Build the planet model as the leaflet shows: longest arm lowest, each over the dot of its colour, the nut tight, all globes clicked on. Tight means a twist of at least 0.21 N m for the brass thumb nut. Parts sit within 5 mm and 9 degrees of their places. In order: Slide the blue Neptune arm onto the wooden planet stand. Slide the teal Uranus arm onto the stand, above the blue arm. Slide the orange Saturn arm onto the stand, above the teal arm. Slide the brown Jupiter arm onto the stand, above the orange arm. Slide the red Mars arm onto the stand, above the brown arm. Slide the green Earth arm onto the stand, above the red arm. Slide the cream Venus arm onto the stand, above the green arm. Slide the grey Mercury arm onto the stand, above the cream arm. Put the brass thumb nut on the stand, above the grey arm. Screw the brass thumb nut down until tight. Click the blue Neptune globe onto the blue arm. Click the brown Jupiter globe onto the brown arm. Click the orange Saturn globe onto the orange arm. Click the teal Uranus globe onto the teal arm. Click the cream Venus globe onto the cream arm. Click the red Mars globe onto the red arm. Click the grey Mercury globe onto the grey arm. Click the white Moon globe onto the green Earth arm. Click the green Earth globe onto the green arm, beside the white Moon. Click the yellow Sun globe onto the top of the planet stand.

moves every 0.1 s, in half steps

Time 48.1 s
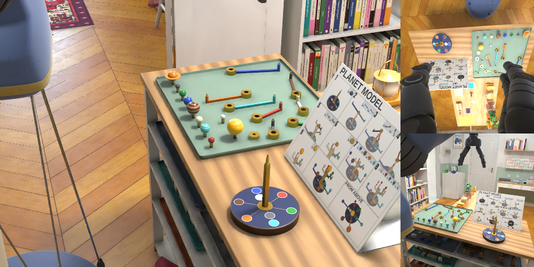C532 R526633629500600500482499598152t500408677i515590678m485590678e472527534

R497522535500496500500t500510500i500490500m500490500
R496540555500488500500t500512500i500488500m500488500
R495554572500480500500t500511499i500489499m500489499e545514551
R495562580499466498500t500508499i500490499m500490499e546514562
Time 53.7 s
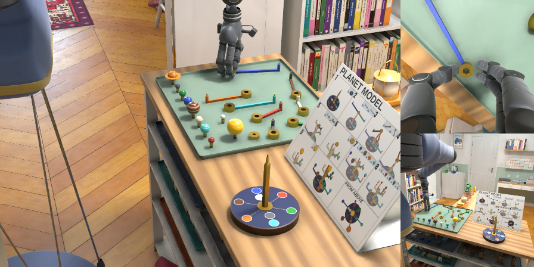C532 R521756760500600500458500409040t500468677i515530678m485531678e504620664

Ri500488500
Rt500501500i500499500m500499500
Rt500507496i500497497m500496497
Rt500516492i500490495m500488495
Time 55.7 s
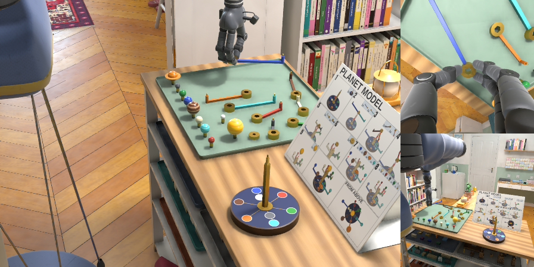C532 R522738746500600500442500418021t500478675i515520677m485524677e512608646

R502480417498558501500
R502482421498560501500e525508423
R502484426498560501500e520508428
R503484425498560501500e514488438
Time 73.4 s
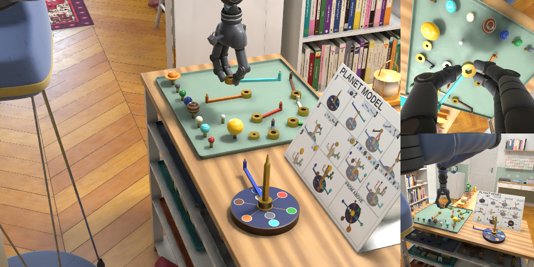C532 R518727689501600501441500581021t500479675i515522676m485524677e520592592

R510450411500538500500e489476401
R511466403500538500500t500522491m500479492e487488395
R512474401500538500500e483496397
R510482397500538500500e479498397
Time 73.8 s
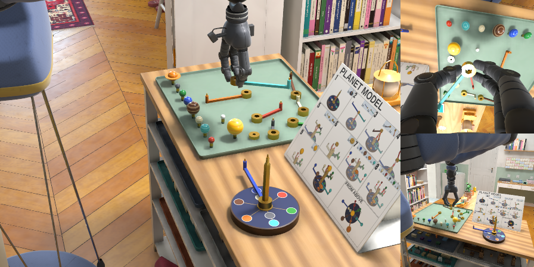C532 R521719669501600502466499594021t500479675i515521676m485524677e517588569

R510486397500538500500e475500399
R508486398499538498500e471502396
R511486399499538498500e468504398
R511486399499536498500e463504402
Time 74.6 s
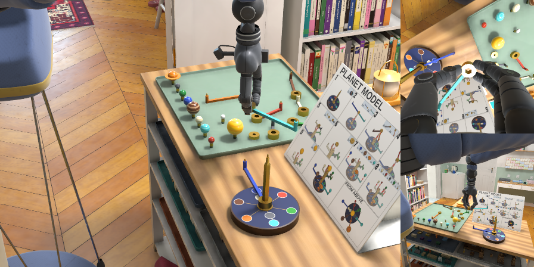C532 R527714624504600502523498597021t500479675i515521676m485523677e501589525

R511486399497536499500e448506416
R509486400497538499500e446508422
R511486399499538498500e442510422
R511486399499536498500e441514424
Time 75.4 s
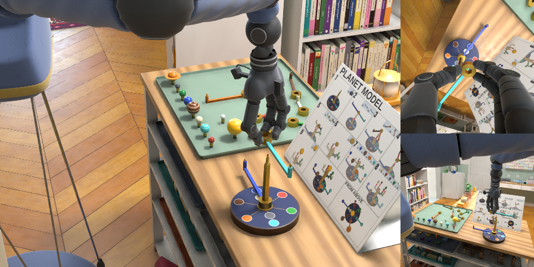C532 R533710580505600499567497574021t500479675i515521676m485523677e476592492

R505492451
R502494477497502499500
hold
hold
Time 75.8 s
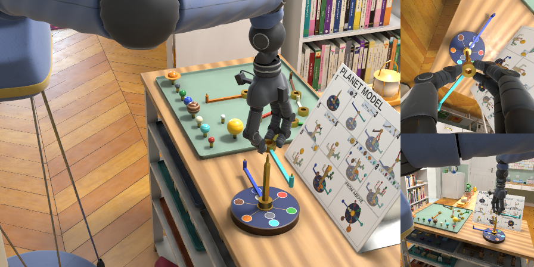C532 R534709572505600499569497572021t500479675i515521676m485523677e472593488

hold
R496512502
R496528502
R496540502498500501500
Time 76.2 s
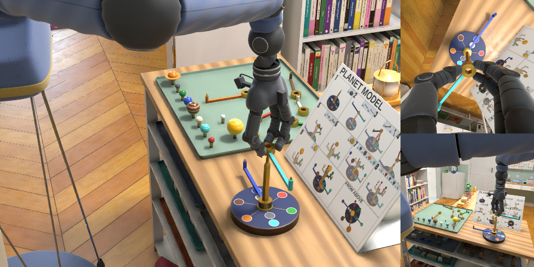C532 R534712573505600498569498572021t500479675i515521676m485523677e473595489

R497542504
R497538504497498499500e509512505
R496532502
R496538502m500478492
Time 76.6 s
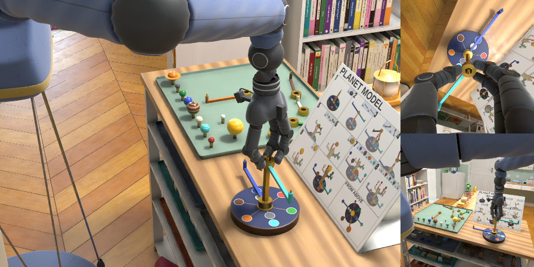C532 R534722573505600497569499573021t500479675i515521676m485523677e476597491

R496550502
R496560502
R496564502e512530505
R496558502e512526507
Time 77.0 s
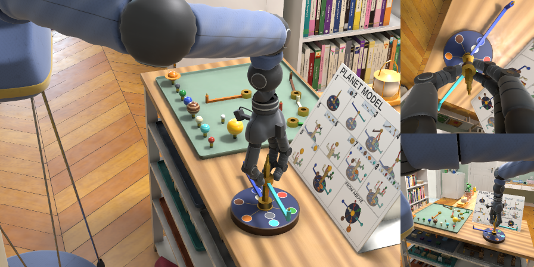C532 R534735573504600497569499572021t500479675i515521676m485523677e479603492

R496546502e509524505
R496532502e501526497
R496518500e498526496
R496506500e494520492
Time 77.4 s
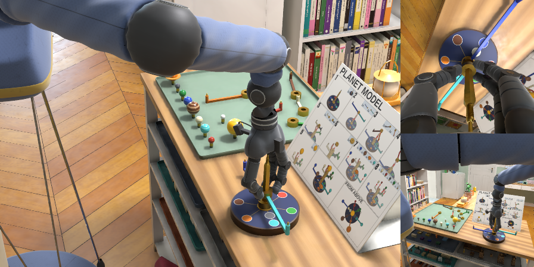C532 R534743573505600497569499573021t500479675i515521676m485523677e480608493

Re499508498
hold
hold
Rt500519492i500486496m500481493
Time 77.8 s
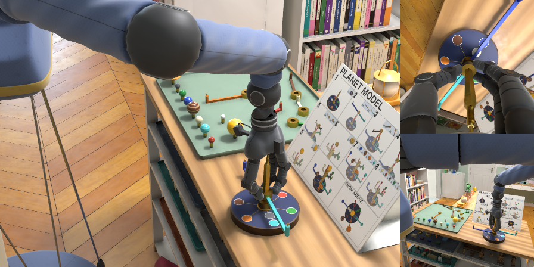C532 R534744573505600497569499573021t500479675i515521676m485523677e480609493

Rt500514495i500491498m500485495
R496494502496500497500t500511496i500493498m500487495
R496494502495500494500t500508497i500495498m500489496
R495496504491500491500t500507498i500496499m500490497
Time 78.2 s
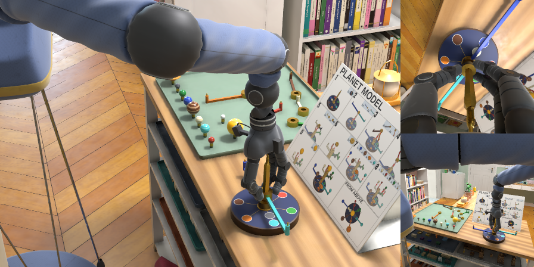C532 R534744573507600495569499573022t500478676i515522677m485524677e481609493

R495496504488500488500t500506498i500497499m500491497
R495496504488500488500t500505499i500498500m500492497
R495496503488500488500t500505499
R495496503491500491500i500499500
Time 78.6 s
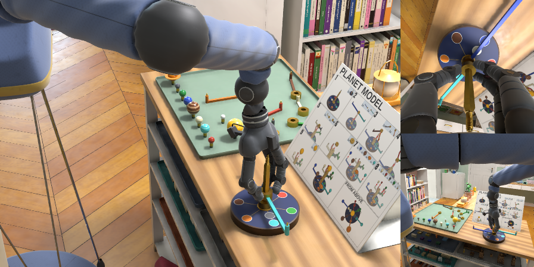C532 R534744573514598488569499572024t500477676i515522677m485524678e484608497

R496498502496500495500t500504498m500492497
R496504502i500499500
R496508500501500502500
R497510499t500504499
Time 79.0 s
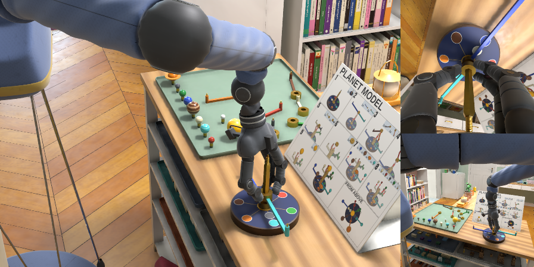C532 R534745573516598486569499573024t500477676i515522677m485525678e485609497

R498510501i500499500m500493498
R496508502m500492497
R496504502m500492498
hold
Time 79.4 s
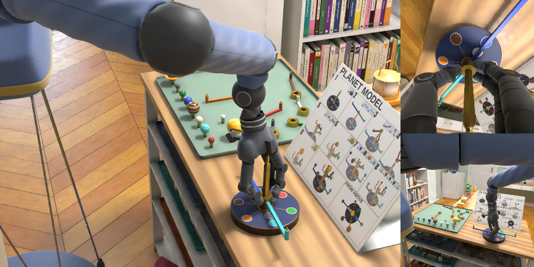C532 R534747573516598486569499573024t500477676i515522677m485524677e485610498

hold
Rt500503499m500494498
Rt500501500i500499500m500498499
Rt500499500i500501500m500501500
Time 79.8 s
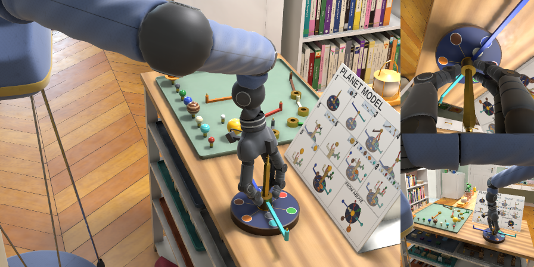C532 R534747573516598486569499573025t500477676i515523677m485525678e485610498

Rt500498500i500502500m500502500
R498500501t500497500i500503500m500502500
Rt500498500
hold
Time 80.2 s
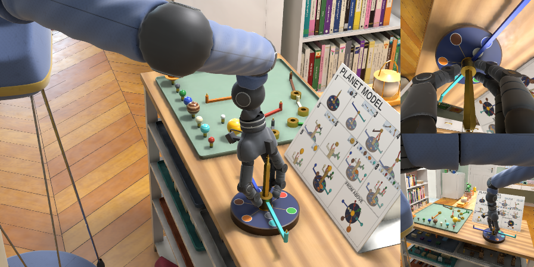C532 R534747573516598486569499573030t500474677i515525677m485528678e485610498

hold
R498482501t500496500i500504500m500504500e492488493
R498464501t500494500i500506500m500503500
R498442501t500494500i500505501m500503500
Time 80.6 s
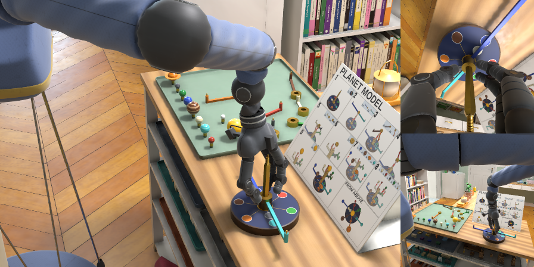C532 R534743573516598486569499573038t500470677i515529677m485530678e484608497

R497422504
R496406502e478458482
R498396505e480452486
R500394518e489454496
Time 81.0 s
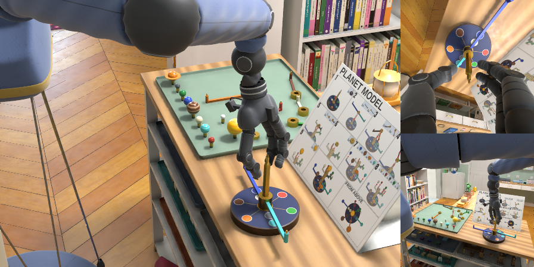C532 R534722573517598487569498573042t500467677i515531678m485531678e480600494

R501408533499500503500e503458510
R499446565499498503500e533468540
R498484597501494502500e559486567
R500508614502490504500e568498576
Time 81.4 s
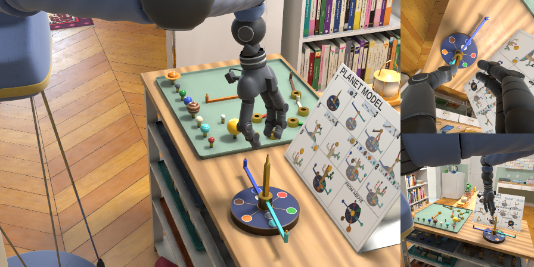C532 R533714589516598488566499575042t500467677i515531678m485531678e486592502

R499516612503488505500e564500580
R497520608503488505500e558504578
R495520607504486503500e554514574
R496520606504486503500e552514579
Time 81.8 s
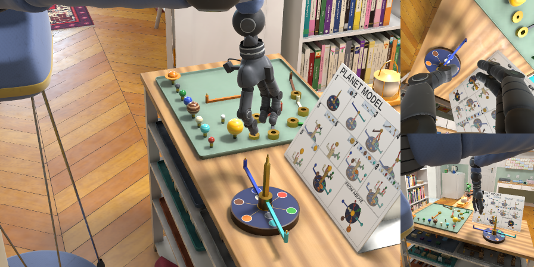C532 R533719612514599491559500581042t500467677i515531678m485531678e500592521

R497522608504488505500e549516583
R498522610504488505500e545520578
R497522608504486503500e541522580
R496522606504486503500e538522582
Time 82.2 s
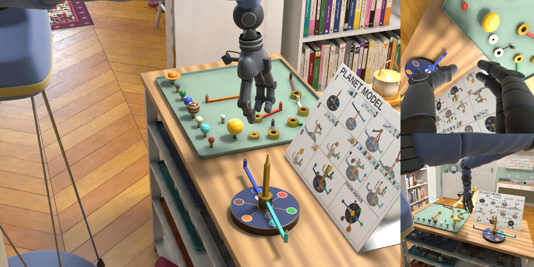C532 R533724636511599493551500586042t500467677i515531678m485531678e511595541

R497522608504486505500e534522583
R497522608504486505500e531524587
R497522608504488503500e529526591
R498522606504488503500e524526591
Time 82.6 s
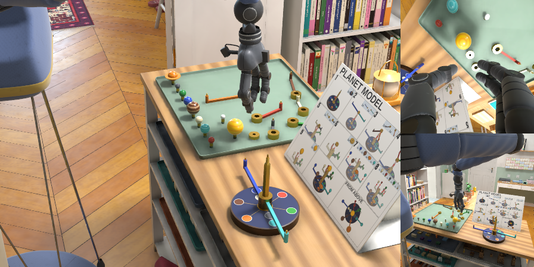C532 R532730659508600496542500591042t500467677i515531678m485531678e518599562

R498522606502486504500e521524588
R496522606502486504500e518530591
R495522609504488505500e513530591
R498522610504488505500e510530593
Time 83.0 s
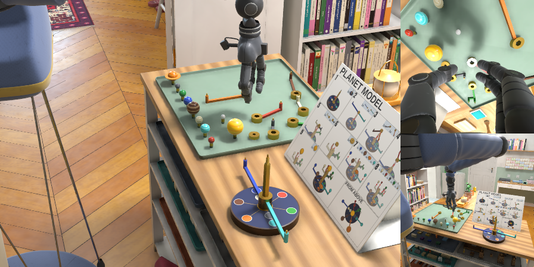C532 R532735683504600498533500594042t500467677i515531678m485531678e522604583

R498524606502486504500e506530595
R498522606502486504500e502528599
R498522606504488503500e497526595
R497522604503490501500
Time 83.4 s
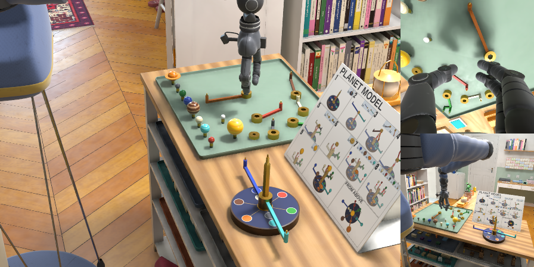C532 R532741706501600499524500597042t500467677i515531678m485531678e522610605

R498518597503492501500
R498512577
R497510553
R497504526
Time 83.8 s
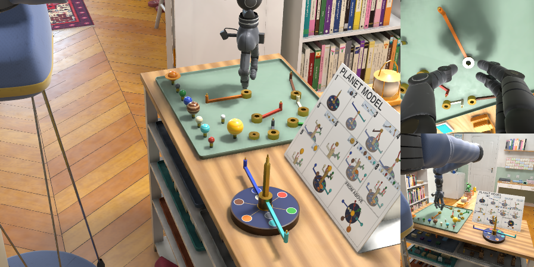C532 R531744720500600500521500598042t500467677i515531678m485531678e520615620

hold
hold
hold
R498514501
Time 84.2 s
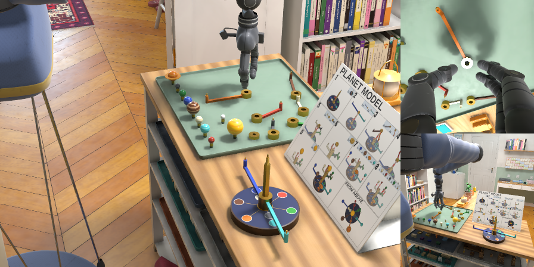C532 R531744720500600501521499598042t500467677i515531678m485531678e520615621

R499532503e499520512
R498544501
R498544501
R496538500
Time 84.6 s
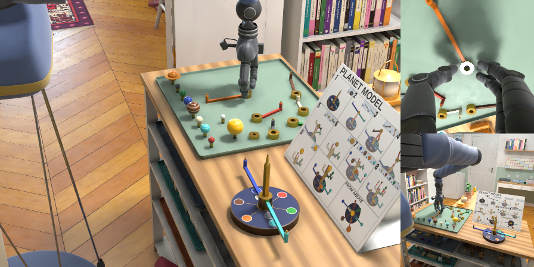C532 R531754721500600500521500598042t500467677i515531678m485531678e519620623

R498520501
R496508502
hold
hold
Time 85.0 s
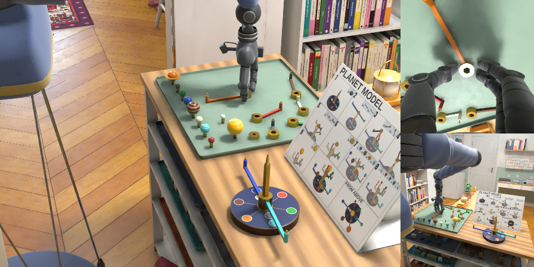C532 R531756721500600501521499598042t500467677i515531678m485531678e519622623

R498500501
Ri500501500
hold
Rt500508500i500492500m500492500
Rt500512500i500488500m500488500
Rt500512500m500488500
Rt500504499i500497499m500497499
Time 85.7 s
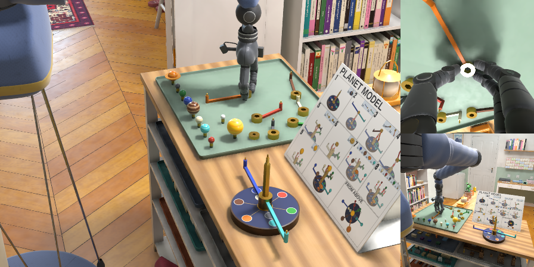C532 R531756720500600500521500598026t500475677i515523678m485523678e519622623

Rt500512494i500493496m500492496
Rt500521489i500485493m500485493
R498496501t500523489i500483493m500483493
R498488501t500523490i500481493m500482493
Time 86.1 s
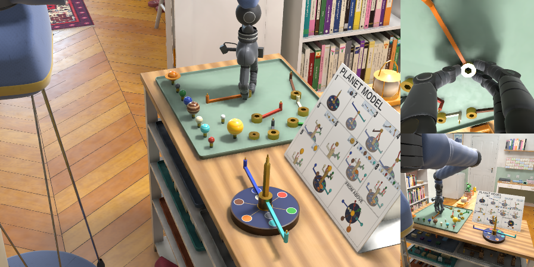C532 R531756720500600500521500598022t500478675i515523677m485521677e519622623

R498478501m500482494
R496468502
R496466502
R498470501
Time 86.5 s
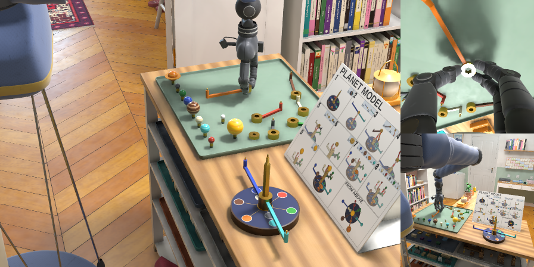C532 R531751720500600501521499598021t500478675i515523677m485521677e520619622

R498480501498500501500
hold
hold
hold
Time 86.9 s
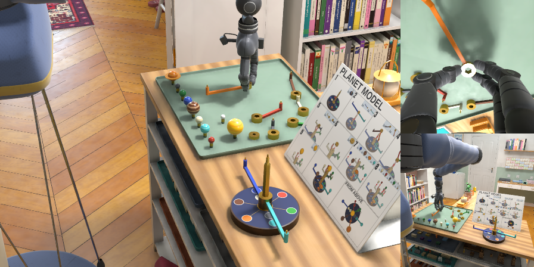C532 R531749720500600500521500598021t500478675i515523677m485521677e520618622

R498496501
R498494501
R499480498e502486499
R497464488
R499454461
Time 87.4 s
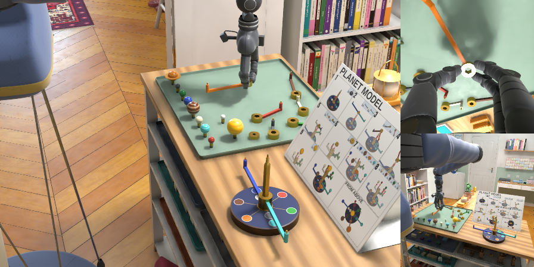C532 R531745719500600500521500598021t500478675i515523677m485521677e520615621

R500454431500498500500
R501458411501494502500e509468413
R498466401501492502500e506470403
R499468398501490502500e503474401
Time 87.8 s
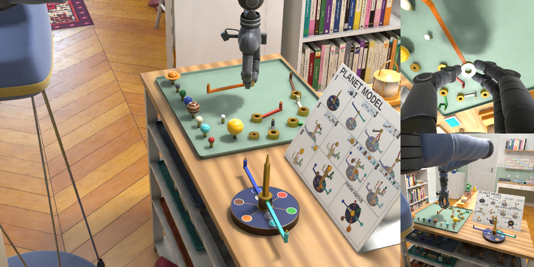C532 R532737701501600501517499598021t500478675i515523677m485521677e522607602

R498472401499490503500e499476402
R500474400498490501500e495478407
R499476398498490501500e491482404
R498476396499490503500e487482400
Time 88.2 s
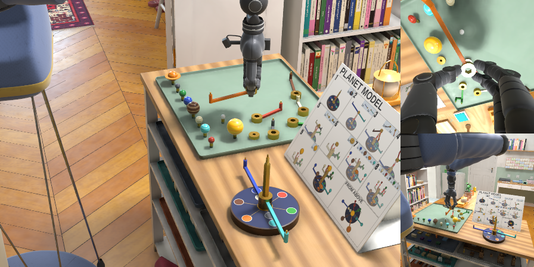C532 R532731679500600501510499600021t500478675i515523677m485521677e521602579

R499476398499490503500e482478400
R499476398499490503500e478478406
R499474402499492503500e475482403
R500474400500492500500e470484403
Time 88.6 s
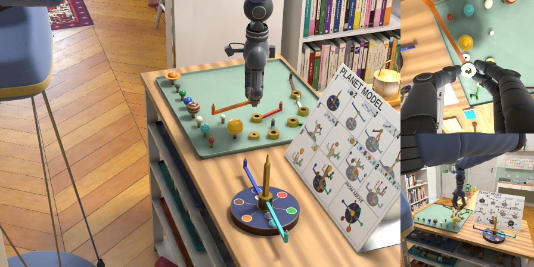C532 R533727657499600502503498600021t500478675i515523677m485521677e516597558

R499476398500490500500e466486403
R500474400499490503500e463486407
R499476398499490503500e459490407
R498476401498490501500e456488410
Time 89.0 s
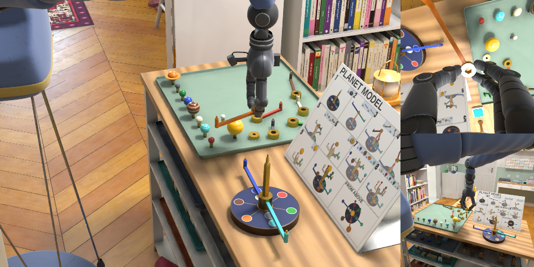C532 R534722634499600503495497600021t500478675i515523677m485521677e508593536

R499476398498490501500e452490410
R499474398498490501500e449490414
R499474398499490503500e446492417
R500474400499492503500e443492421
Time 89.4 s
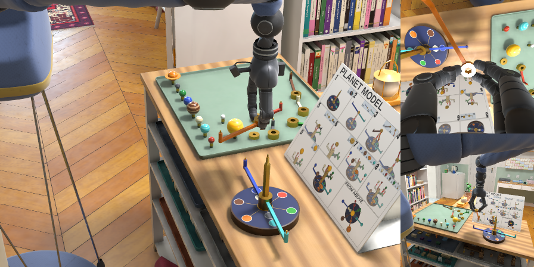C532 R534717611498600503487497599021t500478675i515523677m485521677e497590516

R498476401500492500500e440496423
R498476401498490501500
R498474401498490501500
R499476402498494501500
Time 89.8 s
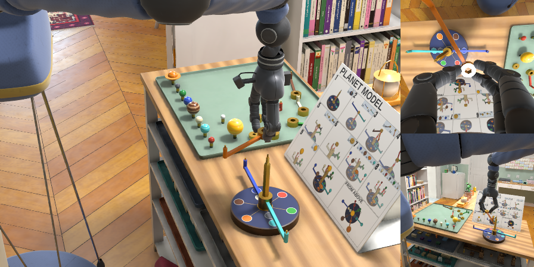C532 R535712589498600503480496598021t500478675i515523677m485521677e483590500

R498478410498496501500e447506446
R500480431t500522492i500480493m500482493e458500460
R500486455498498501500e475502477
R498492479e487504486
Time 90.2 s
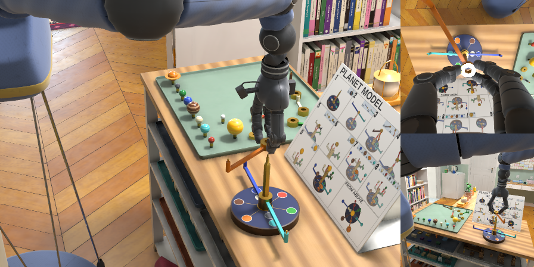C532 R535709573497600504478496597021t500478675i515522677m485521677e473591490

Re496500497
hold
hold
R499510503
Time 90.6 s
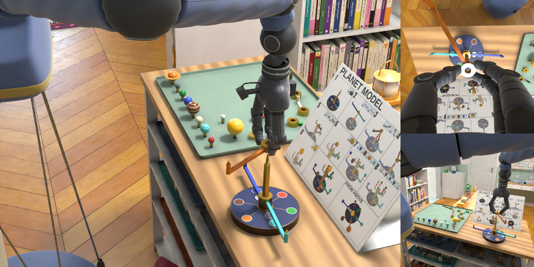C532 R535709572497600503478497597021t500478676i515522677m485521677e473590490

R499526503496500500500
R498540501
R497542504496502500500
R496538502
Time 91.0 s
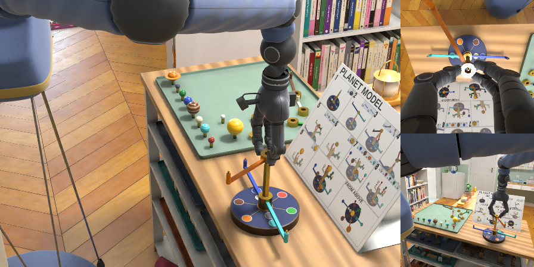C532 R535718572497600500479499598021t500478676i515522677m485521677e476594492

R497530504
R496538502e509516505
R498550501e512518507
R498560501
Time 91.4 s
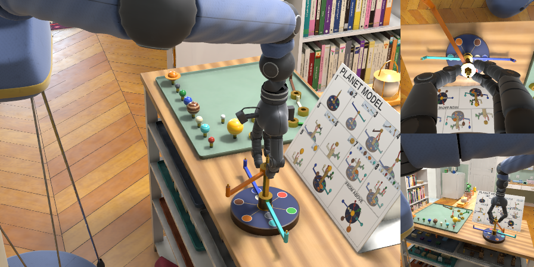C532 R535726573497600500479500598021t500478676i515522677m485521677e479597494

R496562502
R496556502e511544504
R496546502e506550499
R498530501e500538496
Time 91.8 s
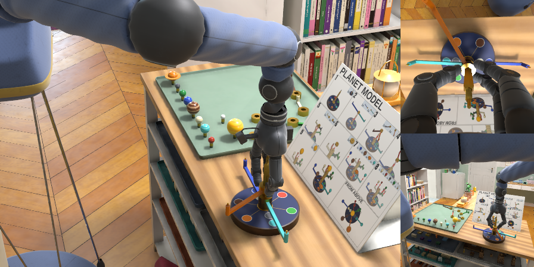C532 R535740573497600500479500598021t500478676i515522677m485521677e482605495

R496516502
R496504502
hold
hold
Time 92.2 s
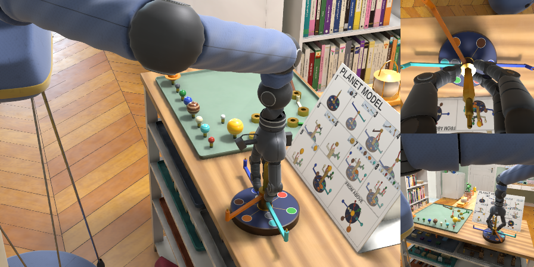C532 R535743573497600500479499598021t500478676i515522677m485521677e482607494

R498498501t500517493i500485495m500487496
Rt500506498i500495499m500495499
Rt500499500i500501500m500501500
Rt500498500i500502500m500502500
Rt500498500i500502500m500503500
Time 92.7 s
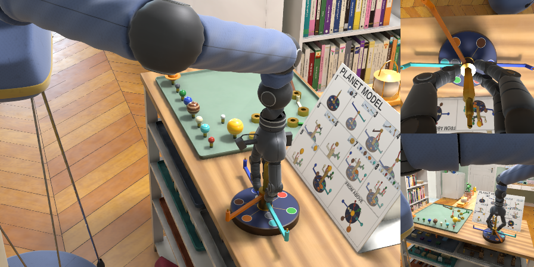C532 R535743573497600500479499598026t500476676i515525678m485522677e481607494

hold
hold
hold
R498480501t500494500i500506500m500506500
R498462501t500493500i500508500m500508500
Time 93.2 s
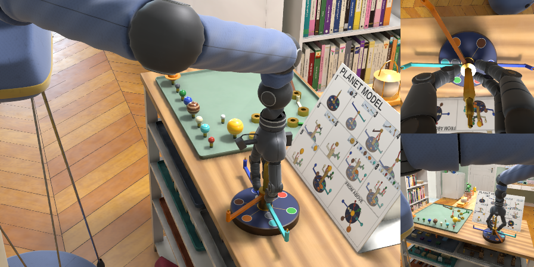C532 R535742572497600500479499598030t500473676i515526678m485526677e481607494

R497442504i500506500m500508500
R497424504i500502500m500503500
R499404503e484462490
R499396507498498501500e490456498
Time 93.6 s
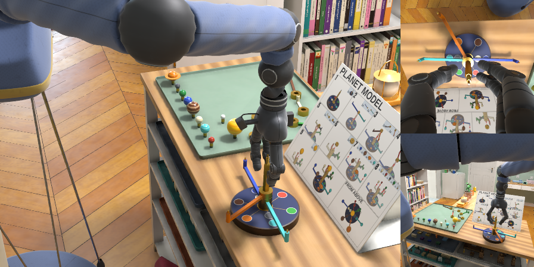C532 R535729572498600500479499598042t500468676i515532678m485532677e477601491

R504410531499496503500m500499501e511462517
R514432560499492503500e532466538
R522466587498480501500e558476563
R526492603498470501500e570484579
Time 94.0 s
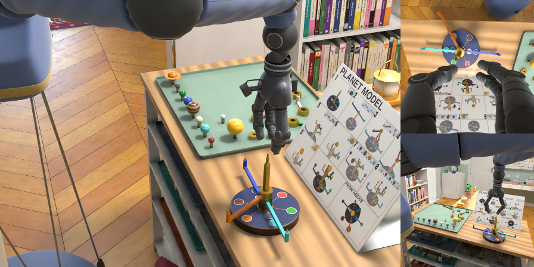C532 R538712584497600500471500596042t500468676i515532678m485531678e484593499

R527506609500462500500e571490586
R524510608502458499500e564494585
R523510607501458497500
R523514607501456497500
